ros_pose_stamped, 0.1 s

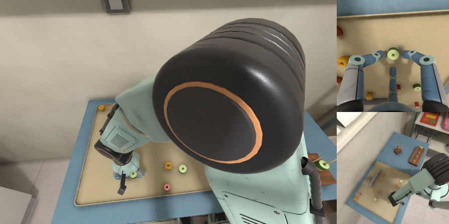R 250 323 851, 0 0 -100, 55 84 0, 45, tips 0 -30 147, 26 16 147, -26 15 147. Base. Camera 50 201 1469, 61 -7 -79, -11 -99 0
pose: {position: {x: 0.2504, y: 0.3231, z: 0.8511}, orientation: {x: -0.287, y: -0.958, z: 0.000, w: 0.002}}
gripper: {position: 0.0445}
thumb: {thumb_x: 0.0000, thumb_y: -0.0302, thumb_z: 0.1468}
index: {index_x: 0.0263, index_y: 0.0155, index_z: 0.1469}
middle: {middle_x: -0.0259, middle_y: 0.0152, middle_z: 0.1467}
base: {forward: 0.0000, left: 0.0000, turn_left: 0.000}

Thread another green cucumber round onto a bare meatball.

pose: {position: {x: 0.2509, y: 0.3235, z: 0.8290}, orientation: {x: -0.286, y: -0.958, z: -0.001, w: 0.001}}
gripper: {position: 0.0429}
thumb: {thumb_x: 0.0000, thumb_y: -0.0273, thumb_z: 0.1468}
index: {index_x: 0.0233, index_y: 0.0135, index_z: 0.1469}
middle: {middle_x: -0.0233, middle_y: 0.0137, middle_z: 0.1467}
base: {forward: -0.0001, left: -0.0002, turn_left: 0.000}
